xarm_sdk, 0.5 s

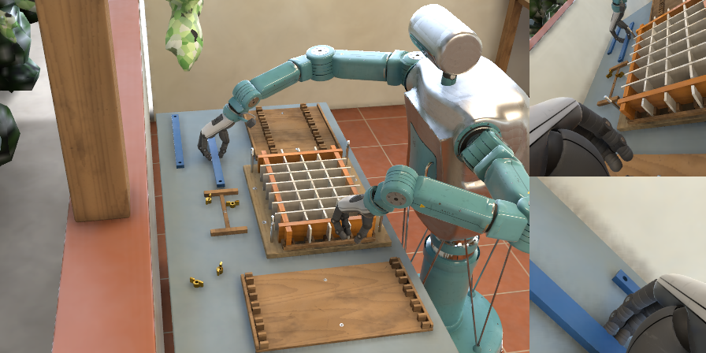R 722 -275 817, 0 0 -100, 100 1 0, 18, tips 16 29 124, 24 62 125, 7 62 125. L 469 351 968, 0 0 -100, -64 77 0, 16, tips 15 -31 124, 23 -62 126, 6 -62 126. Base. Camera 885 1473 1933, -15 -81 -56, -99 17 2
right.set_servo_cartesian([722.3, -274.6, 816.6, 179.9, -0.2, 90.4])
right.set_gripper_position(162)
right.move_thumb(15.6, 28.9, 123.7)
right.move_index(23.8, 62.2, 125.3)
right.move_middle(6.6, 62.2, 125.2)
left.set_servo_cartesian([469.1, 350.9, 968.3, -179.8, 0.0, -140.0])
left.set_gripper_position(138)
left.move_thumb(15.2, -31.3, 124.1)
left.move_index(23.4, -61.9, 125.5)
left.move_middle(5.9, -61.9, 125.7)
base.move(0.0, 0.0, 0.0)

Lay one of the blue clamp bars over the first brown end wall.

right.set_servo_cartesian([719.1, -268.0, 899.2, 180.2, -0.1, 92.1])
right.set_gripper_position(31)
right.move_thumb(18.1, 52.4, 115.3)
right.move_index(21.9, 49.2, 121.1)
right.move_middle(5.9, 51.2, 120.6)
left.set_servo_cartesian([469.0, 386.3, 968.3, -179.7, 0.0, -140.0])
left.set_gripper_position(140)
left.move_thumb(15.3, -31.3, 124.1)
base.move(0.0, -0.1, 0.0)
